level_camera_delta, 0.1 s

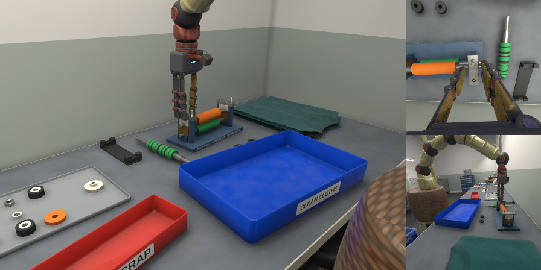R -42 317 926, 0 100 0, -67 0 -74, 36. Base. Camera 434, 1 39 92, 100 -2 0

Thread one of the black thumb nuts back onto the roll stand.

R500488501 B500500500
